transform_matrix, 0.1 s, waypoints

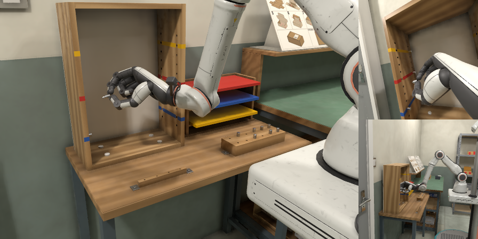R 691 283 224, 40 82 -41, 82 -12 56, 0, tips 25 53 154, 26 79 156, 9 62 100, -14 58 89, -30 57 81. Base. Camera -181 561 480, 80 -49 -35, -52 -85 0
matrix: -0.410 0.818 0.403 0.691 0.561 -0.122 0.819 0.283 0.719 0.562 -0.409 0.224; gripper: 0.000; thumb: 0.025 0.053 0.154; index: 0.026 0.079 0.156; middle: 0.009 0.062 0.100; ring: -0.014 0.058 0.089; little: -0.030 0.057 0.081
base: 0.000 0.000 0.000

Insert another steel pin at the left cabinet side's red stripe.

matrix: -0.408 0.818 0.405 0.700 0.504 -0.168 0.847 0.302 0.761 0.550 -0.344 0.229; thumb: 0.024 0.054 0.154; index: 0.025 0.079 0.156; ring: -0.014 0.058 0.088; little: -0.030 0.056 0.081
base: 0.000 0.000 0.001
